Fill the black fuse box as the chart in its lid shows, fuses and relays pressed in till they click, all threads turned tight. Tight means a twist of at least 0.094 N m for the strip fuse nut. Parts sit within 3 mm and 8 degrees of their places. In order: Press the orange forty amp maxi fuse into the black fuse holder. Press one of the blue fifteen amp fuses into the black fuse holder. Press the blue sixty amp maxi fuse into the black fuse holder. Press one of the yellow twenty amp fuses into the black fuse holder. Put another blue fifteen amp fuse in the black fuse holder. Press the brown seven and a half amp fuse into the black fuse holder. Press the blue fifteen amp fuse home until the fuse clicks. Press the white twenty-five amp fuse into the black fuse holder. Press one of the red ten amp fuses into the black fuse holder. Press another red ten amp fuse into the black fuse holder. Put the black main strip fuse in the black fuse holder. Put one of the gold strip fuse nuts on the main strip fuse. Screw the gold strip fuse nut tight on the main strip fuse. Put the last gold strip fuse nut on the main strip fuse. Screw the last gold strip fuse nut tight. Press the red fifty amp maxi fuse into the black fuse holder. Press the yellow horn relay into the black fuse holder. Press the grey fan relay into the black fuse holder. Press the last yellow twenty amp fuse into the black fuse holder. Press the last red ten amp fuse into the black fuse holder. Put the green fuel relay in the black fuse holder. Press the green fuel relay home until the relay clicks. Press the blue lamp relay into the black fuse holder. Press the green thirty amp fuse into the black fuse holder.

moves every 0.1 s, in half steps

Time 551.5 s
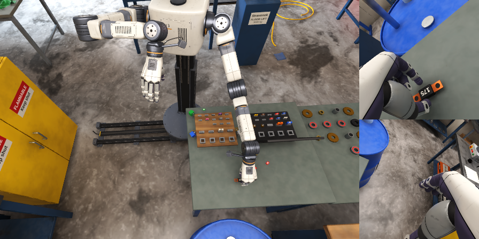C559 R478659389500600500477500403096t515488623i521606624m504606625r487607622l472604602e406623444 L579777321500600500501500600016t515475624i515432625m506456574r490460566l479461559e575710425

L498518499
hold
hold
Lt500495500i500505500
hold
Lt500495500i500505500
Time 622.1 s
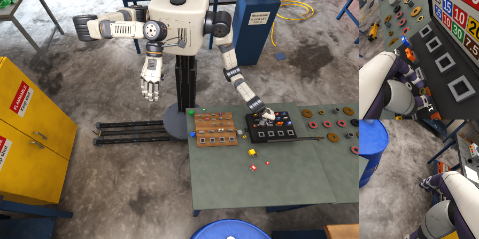C559 R477659389500600500477500403096t515488623i521606624m504606625r487607622l472604602e406623444 L623764399500600499400500500004t515467625i516439626m506456575r490460566l479461559e582736479

L502510501503550500500t500493499
L503510503502572501500
L503510503500588500500t499497499i500505499
L503510503500596500500t499492497i502512496m500501498r500500498l500500499e577452585
L503510503501598498500t498487495i503517494m500500497r500500497l500500497e589436574
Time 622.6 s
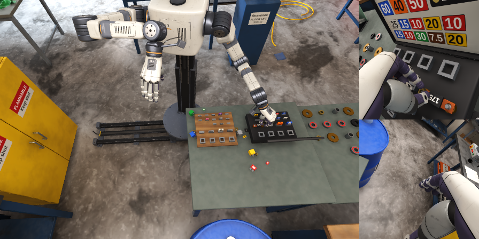C559 R477659389500600500477500403096t515488623i521606624m504606625r487607622l472604602e406623444 L623764399500600500425500566000t519462624i516441625m506456574r490460565l479461559e596729496

L505510504500598500500t497485494i503518493m500500497
L505508504500598500500i502516494m500500497r500500497l501499497
L505508504500596500500m500500497r500500497
L506508502500592500500t495487495m500500497l501499498
L509508502500588500500m500500497r500500497l500500498e573406478
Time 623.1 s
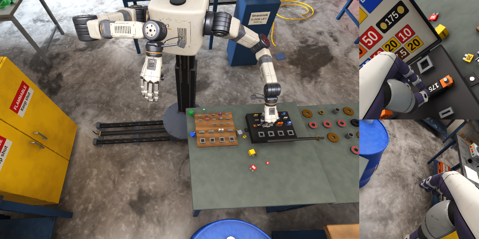C559 R477659389500600500477500403096t515488623i521606624m504606625r487607622l472604602e406623444 L622764400500600500503500600000t520460623i516443625m506456569r490460561l479460555e621704505

L507508501500582500500e549432466
L508506499500574500500t494487495m500500497r500499497l500500498e528464463
L507506498499562502500
L507506498499542502500m500500497r500499498l500499498
L504506498500522500500
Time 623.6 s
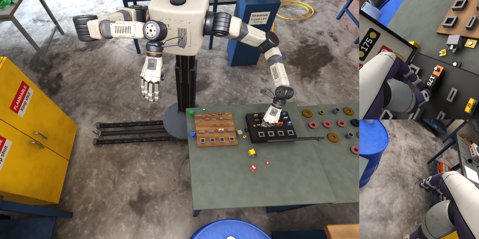C559 R477659389500600500477500403096t515488623i521606624m504606625r487607622l472604602e406623444 L623764400500600500553500585000t522460623i516443625m506456565r490459557l479459552e628695497

Lt495494498i502508497m500500499
Lt499500500i500501500m500500501r500500501l500501501
L503508500500498500500t499503500i500498500
Lt498505500i499496500
L503504500500486500500t495507501i499494500m500500502r500500502l501500502
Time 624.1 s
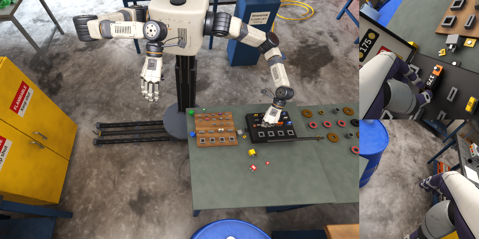C559 R477659389500600500477500403096t515488623i521606624m504606625r487607622l472604602e406623444 L623765400500600500554500584000t523463623i516441625m506456566r490459558l478460552e628696496

L503502500502464501500t493508501i499493500m500499503r500500503l501501504
L500500500502442501500t492508500i499493500m500499504r500500504l500501503e487512534
L500498500500428500500t496504500i500498500m500500502r500500504e470538540
L497496500498418499500t498501500m500500502l500500502e452562538
L498496499498412499500i500501500m500500502
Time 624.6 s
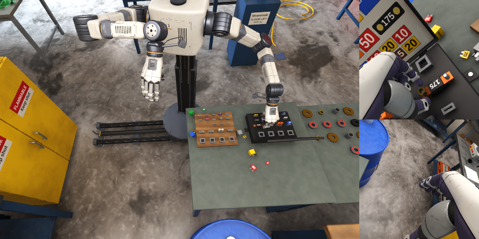C559 R478659389500600500477500403096t515488623i521606624m504606625r487607622l472604602e406623444 L623765400500600501503499600012t515472624i515435625m506455570r490459563l478461556e622702504

L501496498498408499500t500499500i500501500m500500502r499500502
L501498498500406500500m500500502l500500502
L501500498501406498500
L500502497501406498500r500501501
L498500499501406498500m500501501l501500501
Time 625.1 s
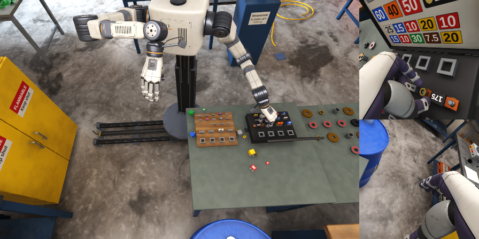C559 R478659389500600500477500403096t515488623i521606624m504606625r487607622l472604602e406623444 L623764399500600499421500562011t515471624i515435625m506455572r490459566l478461559e601725500

L500500500503406500500
L500502500503414500500m500501501
L497502497500432500500m500501501e454522433
L497502497500454500500t505499500m500500501
L498502496502478501500t508499501
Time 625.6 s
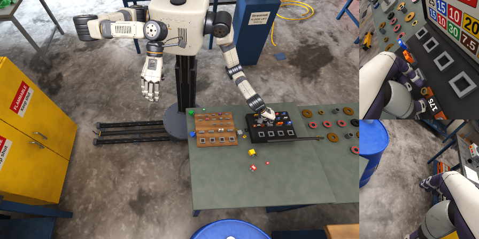C559 R478659389500600500477500403096t515488623i521606624m504606625r487607622l472604602e406623444 L623764400500600499400500505010t508471623i515435625m506457574r490460566l479461559e586735483

Lt510499501
Lt511499501
Lt512499501
L499502492500502500500t513499501
L499504492500508500500t514500500
L498506490500512500500t516500500
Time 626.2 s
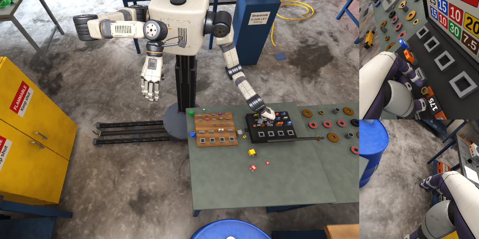C559 R478658389500600500477500403096t515488623i521606624m504606625r487607622l472604602e406623444 L623764400500600500400500507009t509470624i515435625m506456574r490460566l479461559e586735483

L499508489500512500500t516499500
L499508489500510500500t509494500i500504500
L499506489t506494500
L499504489499504502500t505493500i500504500
L501504490499504502500t506493500i500504500
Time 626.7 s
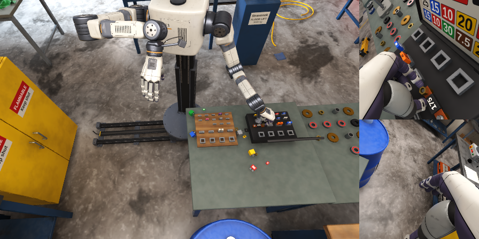C559 R477659389500600500477500403096t515488623i521606624m504606625r487607622l472604602e406623444 L623765400500600500401500514008t508470624i515438625m506456574r490460566l479461559e587734484

L502504494500514500500t507492500i500499500
L501504496500536500500t508491500i500499500
L501504496500562500500t507490500
L503506497502586501500t507490499e572458573
L504506498502602501500t505489499
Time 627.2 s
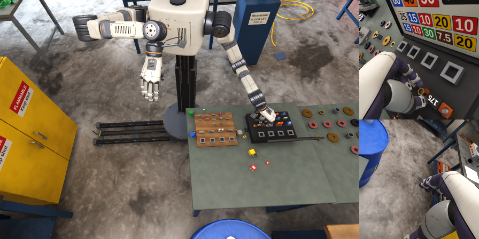C559 R477659389500600500477500403096t515488623i521606624m504606625r487607622l472604602e406623444 L623764399500600500415500553005t511467626i515438626m506456574r490460566l479461559e596729494

L503508500500606500500t504489497i501506498
L504508498500604500500t503484495i502512497m500500497r500500497l500499498
L504508498500602500500t503478491i503517494l501500497
L505506497499598502500t501479492m500500497r500500497l501500497
L504506498499590502500m500500497r500500497l501500498
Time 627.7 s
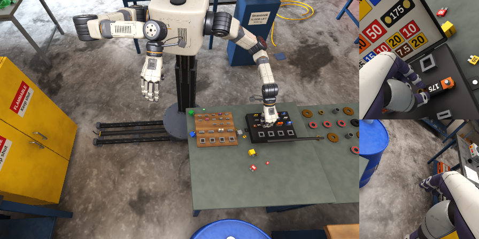C559 R477659389500600500477500403096t515488623i521606624m504606625r487607622l472604602e406623444 L622765400500600501492499600000t517462625i517443624m506456571r490460563l479461557e621705504

L507504498499582502500m500500497l500500498e558420462
L508502496500574500500t497482493m500500497r500500497l500500498
L507502495499564502500t496483493m500500497l500500498
L505502494499548502500t494483493m500500497r500499497l500499498
L504502495499528502500
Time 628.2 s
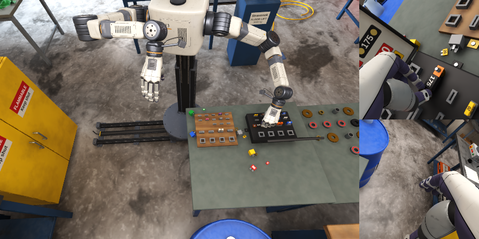C559 R477659389500600500477500403096t515488623i521606624m504606625r487607622l472604602e406623444 L623765399500600500550500586000t523460624i516444624m507456567r490460559l479460554e629694496

Lt494491497i501507498r500500499l500500499
Lt498499500i500501500m500500501r500501501l500501501
L503502497500500500500t499502500i500498500
L503502497500498500500t498504500i500496500
L503502497500488500500t496509500i500493500m500500502r500500502l501500502
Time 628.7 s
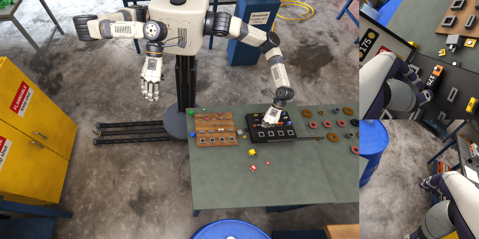C559 R477659389500600500477500403096t515488623i521606624m504606625r487607622l472604602e406623444 L623765399500600500553500585000t524463624i516442624m507456567r490460559l478461554e629694495

L501500498500466500500t492510500i499490501m500500502l500500503
L500500500501446498500t490509499i499489501m500500502r500500502l500500503e492506532
L499498502501432498500t492504499i499497501m500500502r500500502l500500504e475534539
L500496500500422500500t497500500i499502501m500500502r500500502l501500502e458560538
L500496500498414499500t501498500i500504500m500500502r500500502l501500502
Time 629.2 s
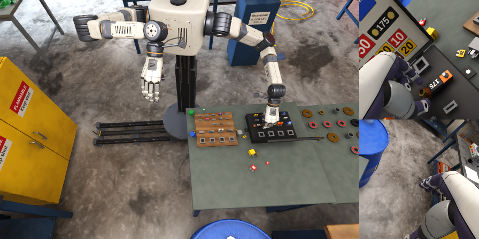C559 R478659389500600500477500403096t515488623i521606624m504606625r487607622l472604602e406623444 L623765399500600501506499600014t514473624i515433626m507456570r490460563l478461558e624701503

L501498498498410499500t501498501m500500502r500500502
L501498498500408500500m499500502r500500502
L501500498500408500500m499500502
L498502499501406498500t500499500m500500502r500499501
L498502499501406498500r500499501
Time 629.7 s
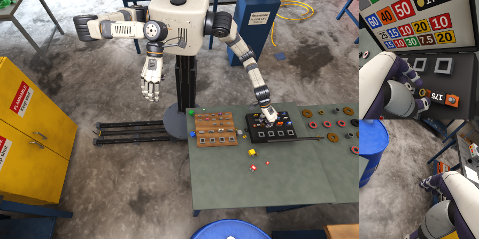C559 R478659389500600500477500403096t515488623i521606624m504606625r487607622l472604602e406623444 L623764399500600499429500571010t515471625i515435625m506456573r490460565l479461559e603724500

L498500499503408500500
L500500500503412500500m500500501
L500502497503428500500
L498502496501450498500t506498500e471512447
L498502496500472500500t509498500
